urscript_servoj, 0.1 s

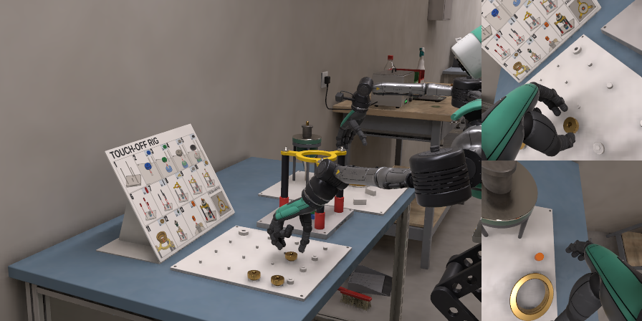R joints 111 66 -103 77 -98 77 -134, 562 -452 123, -27 18 -95, 78 -53 -33, 96, tips 15 -25 116, 21 119 116, 4 120 117, -12 120 114, -28 115 94. L joints 103 88 -110 127 51 -52 54, 459 311 38, 0 0 -100, -100 -1 0, 37, tips 15 -21 125, 23 -73 125, 6 -73 125, -10 -40 66, -21 -39 60. Torso joints 225. Base. Camera -87 1592 587, 46 -86 -24, -88 -47 1
servoj([1.9344, 1.1471, -1.7896, 1.3409, -1.7075, 1.3521, -2.3345]) # right
rq_move(0) # right
set_thumb([0.015, -0.025, 0.116]) # right
set_index([0.021, 0.119, 0.116]) # right
set_middle([0.004, 0.120, 0.117]) # right
set_ring([-0.012, 0.120, 0.114]) # right
set_little([-0.028, 0.115, 0.094]) # right
servoj([1.7942, 1.5283, -1.9122, 2.2243, 0.8837, -0.9148, 0.9484]) # left
rq_move(158) # left
set_thumb([0.015, -0.021, 0.125]) # left
set_index([0.023, -0.073, 0.125]) # left
set_middle([0.006, -0.073, 0.125]) # left
set_ring([-0.010, -0.040, 0.066]) # left
set_little([-0.021, -0.039, 0.060]) # left
set_torso([0.225])
set_base([0.000, 0.000, 0.0000])

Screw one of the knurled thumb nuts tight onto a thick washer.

set_thumb([0.015, -0.025, 0.115]) # right
set_middle([0.004, 0.119, 0.118]) # right
set_little([-0.029, 0.116, 0.094]) # right
servoj([1.7555, 1.5140, -1.9314, 2.2077, 0.8253, -0.8760, 0.9889]) # left
set_thumb([0.015, -0.022, 0.125]) # left
set_index([0.023, -0.072, 0.126]) # left
set_middle([0.006, -0.072, 0.125]) # left
set_base([0.000, 0.000, 0.0001])
